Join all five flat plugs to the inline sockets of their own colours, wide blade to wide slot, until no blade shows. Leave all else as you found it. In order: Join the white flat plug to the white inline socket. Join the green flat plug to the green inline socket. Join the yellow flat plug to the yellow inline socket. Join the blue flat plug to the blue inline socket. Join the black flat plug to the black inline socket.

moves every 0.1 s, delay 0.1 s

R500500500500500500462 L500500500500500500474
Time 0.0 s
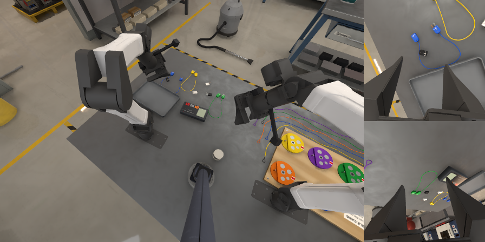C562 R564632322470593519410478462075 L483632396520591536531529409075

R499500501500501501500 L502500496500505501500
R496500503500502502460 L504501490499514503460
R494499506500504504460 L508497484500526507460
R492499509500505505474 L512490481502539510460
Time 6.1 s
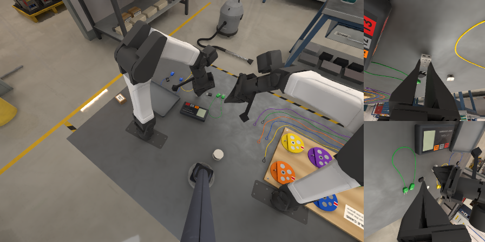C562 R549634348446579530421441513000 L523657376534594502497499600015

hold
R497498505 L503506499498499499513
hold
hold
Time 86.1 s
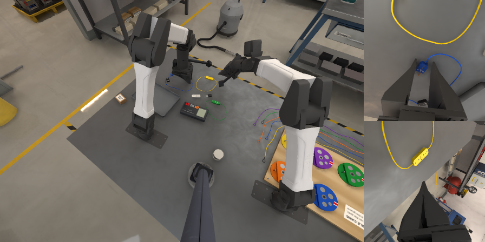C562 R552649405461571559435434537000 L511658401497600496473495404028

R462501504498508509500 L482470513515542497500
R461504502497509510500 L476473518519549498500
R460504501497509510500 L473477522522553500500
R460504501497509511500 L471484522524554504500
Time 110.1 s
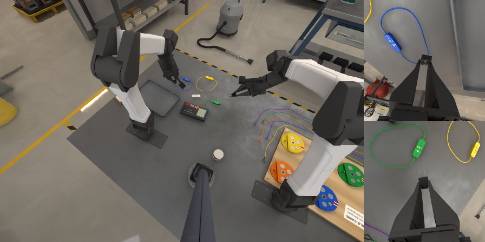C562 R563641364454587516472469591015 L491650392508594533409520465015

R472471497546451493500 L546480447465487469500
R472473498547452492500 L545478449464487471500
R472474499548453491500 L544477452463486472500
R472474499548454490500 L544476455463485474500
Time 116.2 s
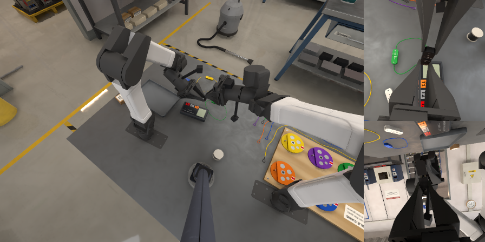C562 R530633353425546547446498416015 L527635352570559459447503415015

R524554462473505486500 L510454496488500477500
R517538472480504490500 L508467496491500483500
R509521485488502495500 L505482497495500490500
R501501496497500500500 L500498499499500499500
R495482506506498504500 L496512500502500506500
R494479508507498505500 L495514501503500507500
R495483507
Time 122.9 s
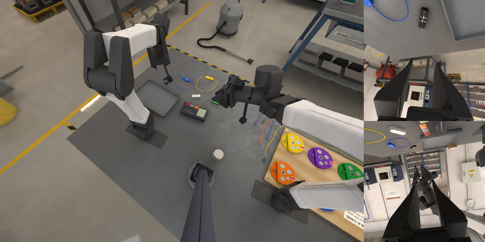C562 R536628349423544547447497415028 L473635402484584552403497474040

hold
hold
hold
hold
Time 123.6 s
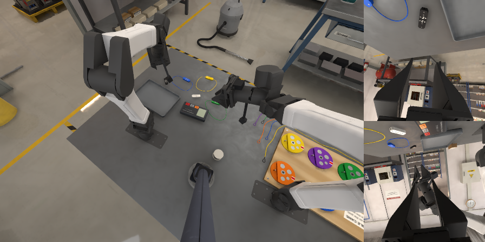C562 R536628349423544547447497415028 L473635402484584552403497474040

done
